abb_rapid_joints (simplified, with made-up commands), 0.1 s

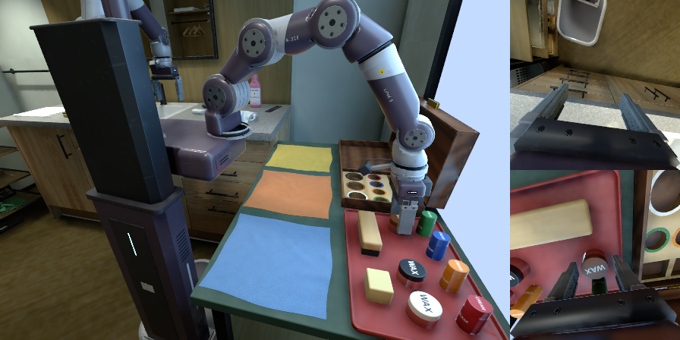R joints 94 43 25 78 2 28 -11, 31 -657 37, 1 -9 -100, 100 9 0, 63. L joints 6 -10 16 126 0 49 0, 306 214 256, -1 1 -100, -10 100 1, 94. Torso joints 700. Base. Camera -540 -509 431, 82 34 -45, 36 -93 -4
T_ROB_R: MoveAbsJ [94.0,43.0,24.9,78.5,1.8,28.2,-10.8], v10, fine, tool0;
T_ROB_R: g_MoveTo 62.7;
T_ROB_L: MoveAbsJ [5.8,-9.6,15.9,125.6,-0.5,48.6,0.0], v10, fine, tool0;
T_ROB_L: g_MoveTo 93.9;
Set_torso [699.9];
Set_base [0.0,0.0,0.0];

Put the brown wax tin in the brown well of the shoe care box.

T_ROB_R: g_MoveTo 57.7;
Set_base [0.0,-0.2,0.0];
